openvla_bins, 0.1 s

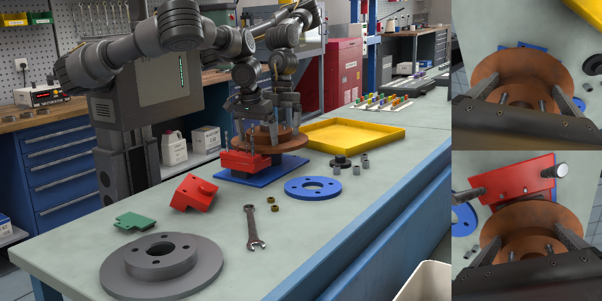R 97 -35 1342, 18 90 40, -76 -13 63, 110. L 170 -66 1425, -4 99 16, 77 13 -63, 110. Base. Camera 459, -7 -96 -29

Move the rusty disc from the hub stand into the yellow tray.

130 127 130 128 128 128 254 126 129 126 128 128 128 254 128 128 128
